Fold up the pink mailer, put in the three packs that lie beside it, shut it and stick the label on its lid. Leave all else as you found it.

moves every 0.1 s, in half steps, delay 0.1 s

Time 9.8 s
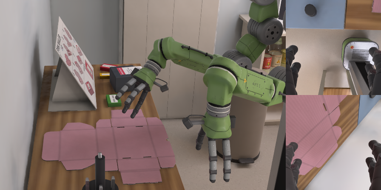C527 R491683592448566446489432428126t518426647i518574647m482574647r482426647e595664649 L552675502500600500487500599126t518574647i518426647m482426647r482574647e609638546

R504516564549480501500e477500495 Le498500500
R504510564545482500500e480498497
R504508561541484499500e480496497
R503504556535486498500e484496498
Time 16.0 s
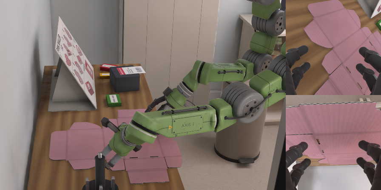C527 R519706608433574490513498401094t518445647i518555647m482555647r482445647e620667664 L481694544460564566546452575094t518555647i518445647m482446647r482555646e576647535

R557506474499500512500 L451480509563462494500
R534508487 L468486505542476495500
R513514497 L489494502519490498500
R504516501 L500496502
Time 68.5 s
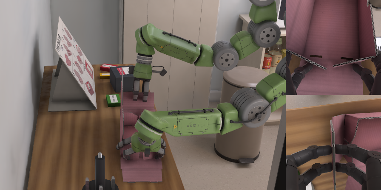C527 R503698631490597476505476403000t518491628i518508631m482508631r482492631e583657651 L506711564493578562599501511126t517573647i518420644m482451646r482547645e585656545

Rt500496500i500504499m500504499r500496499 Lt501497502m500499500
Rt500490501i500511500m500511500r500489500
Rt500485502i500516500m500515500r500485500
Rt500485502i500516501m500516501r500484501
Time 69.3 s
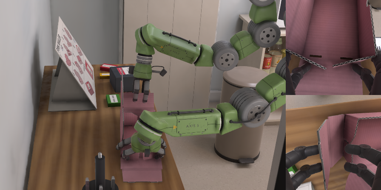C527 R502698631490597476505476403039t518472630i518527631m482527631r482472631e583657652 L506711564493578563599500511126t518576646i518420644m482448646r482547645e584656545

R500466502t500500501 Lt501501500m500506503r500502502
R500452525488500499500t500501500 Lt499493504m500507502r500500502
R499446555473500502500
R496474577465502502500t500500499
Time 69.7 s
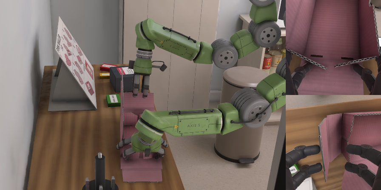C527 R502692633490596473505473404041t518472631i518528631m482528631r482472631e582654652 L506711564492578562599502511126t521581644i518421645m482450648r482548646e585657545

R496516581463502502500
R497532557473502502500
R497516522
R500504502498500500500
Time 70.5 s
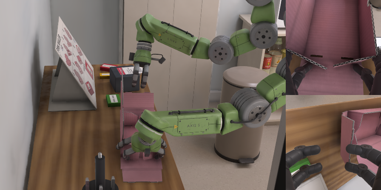C527 R502692648488585449504450414041t518472630i518529630m482528631r482472631e582654660 L506711564492578562599501511126t520577646i518421645m482450648r482548646e585656545

R462564495477498495500t500504499i500493498m500493498r500507498
R486566480472498496500t500501500i500498499m500498499r500502499
R501550453470500497500t500503499i500494498m500495498r500505498 Lt499497501m500501499r500502501
R504532431471500500500t500499501i500502501m500503501r500497501 Lt498497500m500499498r500503501
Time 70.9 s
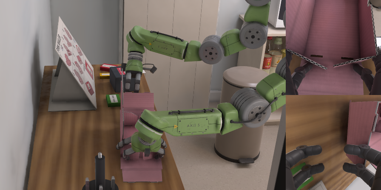C527 R495703646493577436504436423034t518475630i518524629m482524629r482476629e573656664 L506711564492578562599501511126t520577646i518421645m482450648r482548646e585657545

R506516421473500500500 Lt497498500m500497497
R506506421475502500500i500504502 Lt497500500m500499498r500502502
R505496435479508503500i500503502 Lm500501498r500500502
R503486451482512508500 Lt500498501m500503500r500499502
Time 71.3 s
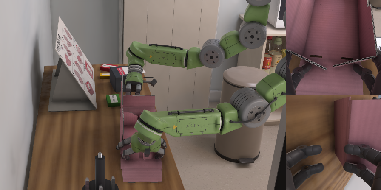C527 R496707630493562422503422437036t518474631i518525630m482526630r482474630e574659661 L506711564493578562599500511126t517576646i518421644m482449645r482547645e585656545

R503478460493516513500
R503474460505520515500 Lt504498501m500504503r500503502
R503478460516522518500i500504502 Lt506500500m500506503r500502502
R505486460528524521500 Lt506499500r500501502
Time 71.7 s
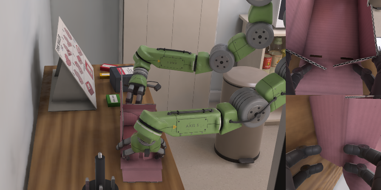C527 R496703621479557421503419441033t518473631i518522628m482526630r482473630e584662657 L506711564493578562599500511126t517575646i518420644m482449645r482547645e584656545

R506496466544528531500i500507504 Lt505498501m500506503r500500502
R505502477558532540500 Lt501496502m500506503r500499502
R506504485563530546500 Lt496493504
R505506487561520545500
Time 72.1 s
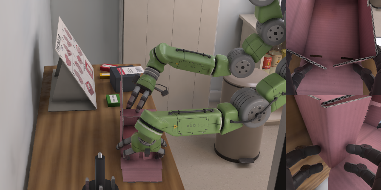C527 R496701615452570447504442419041t518472630i518529631m482526630r482473630e602664653 L506711564492578562599501511126t523576646i518421644m482450647r482547646e585656545

R505504487556494540500t500502500i500500501
R507500489549468526500i500499500
R510500494532452505500t500503499i500498500
R511500498515446487500t500503499i500500499m500497499r500503499
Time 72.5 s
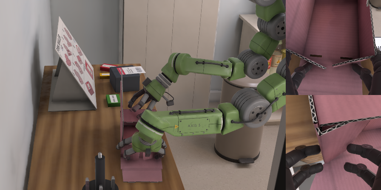C527 R497701613433569473519481404042t518473631i518530632m482526630r482473630e611665655 L507711564492578562599501511126t519575647i518420644m482450648r482546646e585657545

R508498500508448481500t500505498i500495498m500493498r500507498 Lt500501498m500500498r500505501
R506498499508454483500t500506498i500494498 Lt500505496m500497497r500507501
R504506499506470491500t500507498i500493497m500493498r500507498 Lt501507495m500495497r500508501
R500514498503486497500t500505498i500497498m500498500r500502500 Lt501507495m500497497
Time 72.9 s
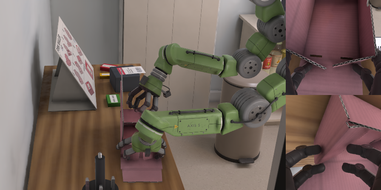C527 R500701613453578459551486415039t518473631i518529631m482521629r482478629e604664653 L506711564493578562599501511126t518576646i518420644m482450647r482547646e585656545

R501520496t500504499i500499498m500501500r500499500 Lt500498501m500498499r500506501
R503524497i500500499m500502501r500498501 Lt500494503m500502500r500505501
R504522493500494500500t500502501i500502501m500503501r500497501
R504522491499486498500t500501501
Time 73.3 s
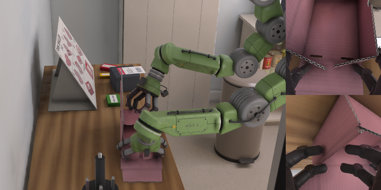C527 R500703613456579457557487419035t518476629i518527629m482520629r482481628e602664652 L506711564494578562599500511126t519578644i518421644m482448644r482547645e584656545

R505524487499482498500i500502501m500502501r500496503 Lt500498502m500503503r500503502
R506528485499482498500t500501501i500502500m500502501 Lt499494503m500505503r500502502
R506528485499484496500m500502501r500496504 Lt499490505r500501502
R504530482499488494500 Lm500506503r500501502
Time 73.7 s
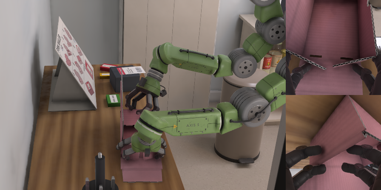C527 R500703613460578452566488426039t518474629i518529630m482522630r482479626e601664652 L507711564493578562599500511126t519575646i518420644m482448646r482546645e584656545

Ri500501500 Lm500508503r500501502
Rt500502502m500501500 Lt500496502m500510502
Rt500503502i500499500r500499504
R502530484497498493500t500505501i500497500m500498499r500501503
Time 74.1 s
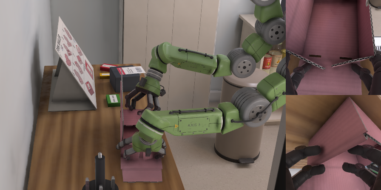C527 R501703613462579451569489429042t518473628i518531630m482523630r482477626e599664652 L507711564492578562599501511126t518572648i518418643m482448648r482545646e585656545

Rt500506501i500495499m500496498r500503503
hold
Rm500497499
hold
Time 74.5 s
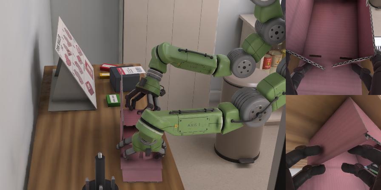C527 R501703613462579451570489429041t518473628i518530630m482521629r482478626e599664652 L507711564492578562599501511126t518574648i518418643m482448648r482545646e585656545

hold
R502524484495512495500
R499516485495528497500
R497510487491542504500
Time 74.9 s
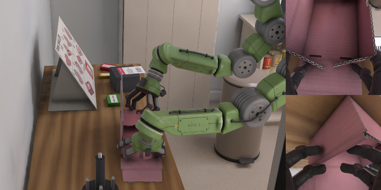C527 R500703613459578453565488425039t518473629i518528629m482519628r482480627e600664652 L507711564492578562599501511126t518574648i518419643m482448648r482546646e585656545

R493506488489552512500
R490508489504556519500
R488512489525556524500
R487514493542550524500t500507499i500498500m500499500
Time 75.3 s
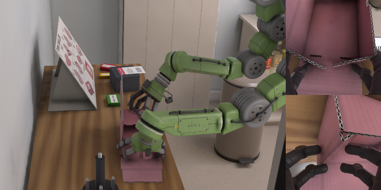C527 R499703613437573474534496406037t518473630i518527629m482519628r482482628e609665654 L507711564492578562599501511126t518574648i518419644m482449648r482546646e585657545

R485516501551546518500t500507498r500499500
R489516504555534513500t500507498i500496499m500498499r500499500
R492514498549518509500t500508498i500493499m500495499r500502501
R495512497536506504500t500508498i500492498m500494498r500502501 Lt501501499m500502499r500504501
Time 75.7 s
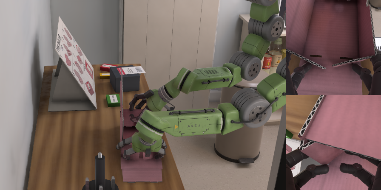C527 R497705614427566520506535406032t518477630i518525628m482518628r482484627e603666650 L507711564492578562599501511126t518574648i518419644m482449648r482546646e585656545

R497506497t500508498m500494499r500504500 Lt502504497m500502498r500507501
R498502500504500501500t500510497i500493498m500494498r500506498 Lt503506495m500501498
Rt500511496i500492498m500495498r500506498 Lt502506495m500503498
R498500500t500511496i500491498m500495498r500506498 Lt501502499m500504500
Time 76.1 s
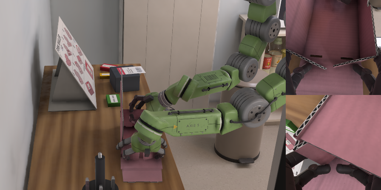C527 R496706615427563528505546411026t518480630i518522628m482511626r482488626e600666647 L506711564493578562599500511126t520579644i518420644m482450646r482547645e584656545

R498500500t500511496i500490497m500496499 Lt499496503m500505501r500505502
R498500501i500489496m500496499r500503499
Rt500511495i500488496m500497499r500503499 Lt498494503m500500502r500503502
Rm500497499r500503499 Lm500501503
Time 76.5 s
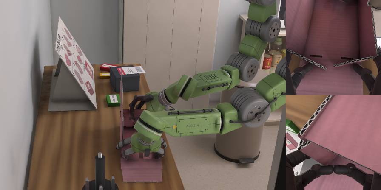C527 R496706615427563528505545411024t518482630i518522628m482507625r482493625e601666647 L506711564493578562599500511126t519577645i518421644m482451646r482547646e584656545

R498500501t500511494i500487495m500497498r500503498 Lt498497502m500502503
Lt498496502
R498500501t500515493i500482493m500492497r500508497 Lt499494503m500501501r500504501
R497500503i500481492m500491496r500509496 Lt500495502r500505501
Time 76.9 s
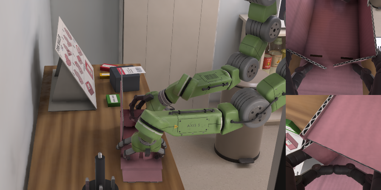C527 R496705616427563528505545411023t518483630i518521629m482507625r482493625e601666648 L506711564492578562599501511126t517575647i518421644m482451648r482547646e585656545

R497500503t500515492i500480492m500490496r500510496
Lt502500500m500500499r500503501
Rt500515491i500478490m500489493r500511493 Lt503502499m500500498r500505501
Lt504505498m500499498r500507501
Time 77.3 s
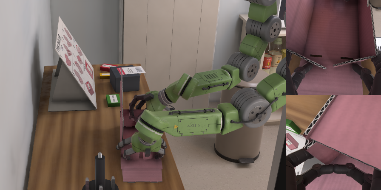C527 R496705616427563527505545411020t519485630i518521629m482506627r482494627e601666648 L506711564492578562599501511126t518575647i518420644m482451647r482547646e585656545

Rt500516490i500477489m500488492r500512492 Lt503506497m500500498
Lm500500499r500506501
Lt499502499m500500501
hold
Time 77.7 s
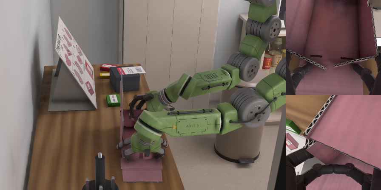C527 R496705616427563527505545411019t519485630i518520629m482505626r482494626e601666648 L506711564493578563599500511126t521582644i518421644m482451645r482547646e584656545

Lt497492503m500500502r500502501
Lm500502503r500503502
R498502501 Lm500503503r500502502
Lt500496501m500504503r500501502
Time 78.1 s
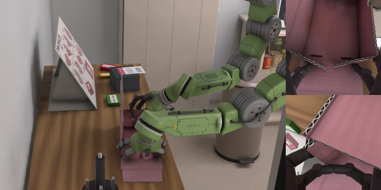C527 R496705616427563527505545411019t519485630i518520629m482505626r482494626e601666648 L506711564492578562599501511126t518575646i518421644m482451646r482547646e585656545

Lt500499501m500503502
Lt500496502r500502502
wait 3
Lt501500500m500500499r500503501
Lt500503499m500499498r500505500
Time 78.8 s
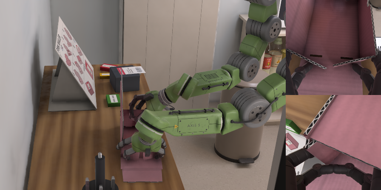C527 R496705616427562527505545411019t519485630i518520629m482505626r482494626e601666648 L506711564492578562599501511126t518574647i518420644m482451648r482547646e585656545

Lm500497497r500508500
Lt500500501m500498497
Lm500498499r500507501
Lm500500501r500505502
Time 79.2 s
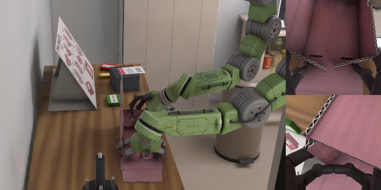C527 R496705616427563527505545411019t519485630i518520629m482505626r482494626e601666648 L506711564493578563599500511126t518578646i518420644m482449645r482547645e584656545

hold
Rt499516489i501478490
R498504501502498500500 Lt500495500m500503502r500503501
R498506501502496499500 Lm500505503r500503502
R498508500503490495500 Lt500496499m500506503
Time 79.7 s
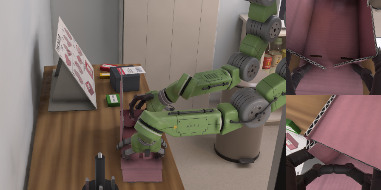C527 R496705616427563527505544411019t518485630i518520629m482505626r482494626e601666648 L506711564493578563599500511126t518576646i518420644m482449646r482547646e584656545

R498512500504484491500 Lt500497499m500506503r500502502
R499514498503478488500 Lt501500500m500507502
R499518498501474486500i501480490 Lt501494503m500507501
R499520496501472486500
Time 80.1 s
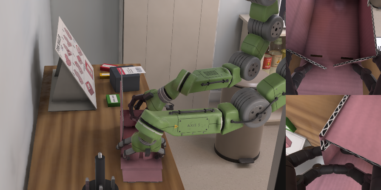C527 R496706616428567518519544412018t518486629i518519630m482505626r482494626e603666649 L506711564492578562599501511126t519573645i518421644m482450648r482547646e585656545

R499522496501472488500i501478488r500512492
R499522496501474488500t501515492i500479486 Lt499498502m500502499r500504501
R499524494500476490500 Lt498495503m500501498r500507501
R499524494500480492500 Lt498492504m500500498r500508501
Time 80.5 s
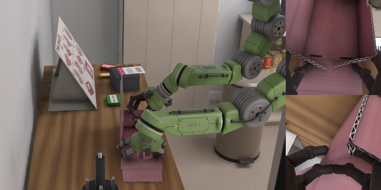C527 R496706615431572505537542417017t518486629i518518631m482505626r482494626e605665652 L507711564493578562599501511126t519573647i518420644m482449647r482546646e585656545

R501522496 Lt499492504m500502498r500508500
Lt500494503m500504499r500509500
Lt502497502m500506501r500510500
hold
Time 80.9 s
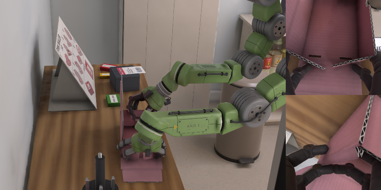C527 R496706615431573501542541419016t519486629i518518630m482505626r482494626e606665652 L507711564493578563599500511126t517573648i518418643m482450645r482545645e584656545

hold
Lt501501498m500499502r500504502
R500516498497496505500 Lt501503496m500500502r500503501
R502508499489492520500 Lt501504495m500501502r500502502
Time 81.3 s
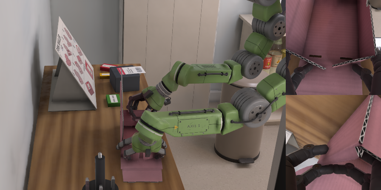C527 R496706615431572500542541419016t519486629i518518630m482505626r482494626e606665652 L507711564493577563599501511126t519575647i518419643m482452646r482546645e585656545

R504498501478502524500
R501490502466526515500 Lt499498501m500499502r500500502
R499488504457542508500i500481489 Lt499495504m500497502
R497490505452548505500t499517490i500480490m500485492r500515491
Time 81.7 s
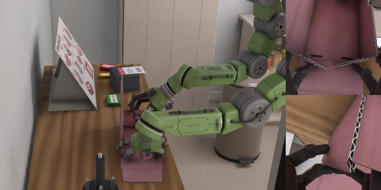C527 R497705615422563496528529408012t519487630i518515628m482505626r482494626e612666656 L506711564492578562599501511126t519578644i518421644m482454647r482548646e585657545

R497498505457536500500
R497508503473514500500t499518488i500484492m500484491r500516490 Lt500499501m500497499r500502501
R498512501486496499500 Lm500495498r500504501
R498518500492488498500i500487493r500513490 Lt500497502m500493497
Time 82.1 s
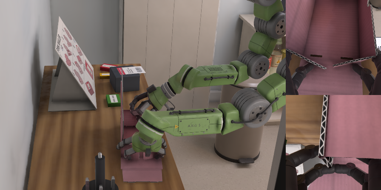C527 R496704616421561496509505401008t519487632i518510628m482508627r482497627e613666656 L507711564492578562599501511126t518575646i518420644m482453647r482547646e585657545

R498520500494490499500 Lt500496503m500492498r500504502
Lt500495503m500492498r500503502
Rt500518488i500485489m500482489r500513489 Lt500498501m500499500
hold
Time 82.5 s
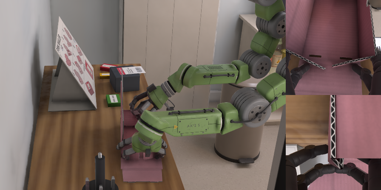C527 R497704616421561489515502401008t518487631i518510628m482508627r482497627e615666657 L507711564493578563599500511126t518576647i518419643m482445645r482545646e584656545

hold
R498520500500496498500 L507518496t500499499m500505502r500505501
R499520498499490498500 L508508485t500501498
R499522498499484498500 L508502467t501503497r500507501
R499524498499480498500 L505498452501502502500t500500499i500509504m500505501r500508500
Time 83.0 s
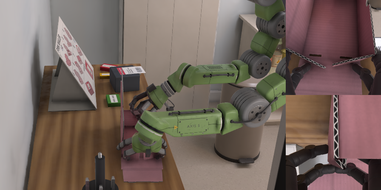C527 R496704616422561487518502402008t519487631i518511628m482508627r482497627e615666657 L507711563494578563599500511126t518575646i518420644m482449646r482547646e585656545

R500524498500476498500 L495492452510506502500t500498501m500505501r500506500
R501526496500472498500 L483488459516510502500m500502501r500501500
R501530496499472496500 L483494476514508501500m500499500r500497500
R503530497499478496500 L490500489r500495500
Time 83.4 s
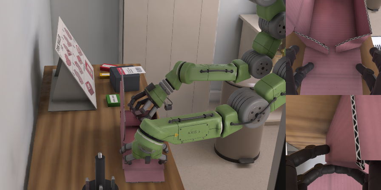C527 R496704616425560474534503406008t519488630i518512629m482507627r482497627e616666656 L507709554495573568600500506126t518574646i518429648m482453647r482554647e580653539

L496502499502500500500
hold
L500502500
R498502500500500500500 L498502500
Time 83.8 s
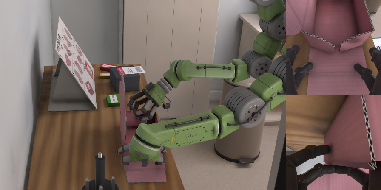C527 R496704615427560467542502409008t519488629i518512629m482507626r482496627e616666655 L506708553496571570600501505126t518574646i518429648m482451647r482550647e578652538

hold
hold
hold
hold
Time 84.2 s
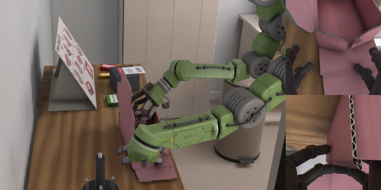C527 R495704615427560468542502409008t519488630i518512629m482507627r482497627e616666655 L505709552496571570600500505126t518574646i518429648m482451647r482550647e578652538

R510518502499496498500 L503498503
R512530501499492496500 L503498503500502500500
R514536501501492494500
R514536501501494494500
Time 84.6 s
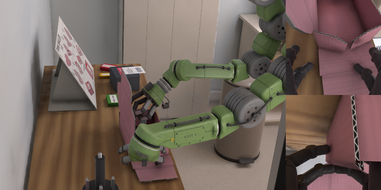C527 R496704615427560466544502410008t519488630i518512629m482508627r482497627e616666655 L506709553496571570600501505126t518574646i518429648m482451647r482550647e578652538

R514536503501496494500
hold
hold
R510538502497498493500t500515491i500485490m500484491r500512491
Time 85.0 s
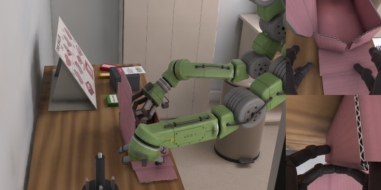C527 R496704615428560464546502411008t519488630i518512629m482508627r482497627e615666655 L506709553497571570600501504126t518574646i518429648m482451647r482550647e578652538

R506540501t500513493i500488493m500487494r500509494
R506544499t500511495i500490495m500489496r500506496
R506548499t500510495i500492495m500491497r500505497
R508552500t500509496i500494496m500492498r500503498
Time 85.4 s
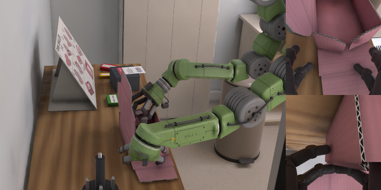C527 R496704615428559464546501411008t519488630i518512629m482508627r482497627e615666655 L506708553496571570600501504126t518574646i518429648m482451647r482550647e578652538

R508554502i500495497m500493499
R508556502t500508497r500501499
Ri500496498
R508550500i500497499m500494500
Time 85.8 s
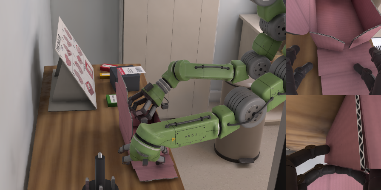C527 R495705615428559464546502411008t519487630i518511628m482508626r482497626e615667655 L506708553496571570600501504126t518574646i518429648m482451647r482550647e578652538

Rt500508497 Lr500499500
Rr500500501
hold
hold
R508542500500508492500
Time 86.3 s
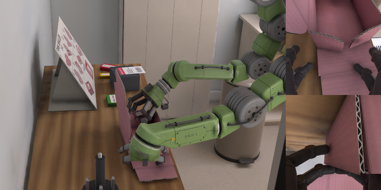C527 R495706615428559464546502411008t519487630i518511628m482508626r482497626e615667655 L506708553496571570600501504126t518574646i518429648m482451647r482549647e578652538

R508534500502516492500m500495501
R508528502503524495500
R508520502503528497500
R507516504503528497500
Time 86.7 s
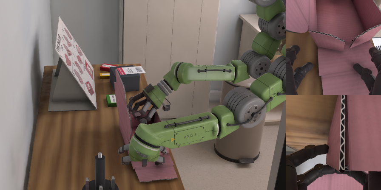C527 R495705615425561475534503406007t519486631i518510627m482508626r482497626e615666656 L506709553497571570600501504126t518574646i518429648m482451647r482549647e578652538

R505512503502526499500
R505512503502516499500
hold
Lr500501500
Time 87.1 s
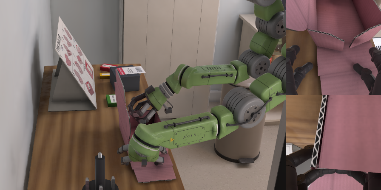C527 R495705615422561487521506402007t519486632i518509627m482509627r482498627e614666656 L506709553497571570600500504126t518574646i518429648m482451647r482549647e578652538

hold
Lt500495500i500497497m500504499
Lt500492502i500504501m500504500
Lt500491502i500505501r500493500
Lt500490502i500509502m500502500r500489500
